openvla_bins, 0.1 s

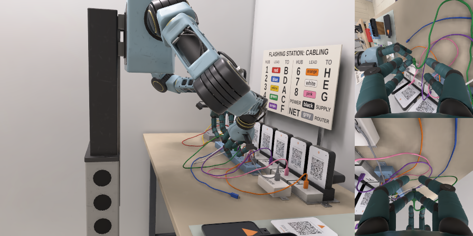R 197 113 1052, -14 71 69, -98 1 -20, 17, tips 19 -16 131, 19 17 131, -19 7 128, -19 -6 128. L 175 47 1115, 10 83 -56, -16 56 81, 44, tips 18 30 131, 19 -30 131, -19 -30 131, -19 30 131. Base. Camera 407, 3 -98 -18

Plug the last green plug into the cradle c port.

128 128 128 128 128 128 39 128 128 128 128 128 128 128 128 128 128 128 128 128 130 127 127 127 127 97 128 126 128 128 130 128 128 131 128 128 126 128 128 128 128
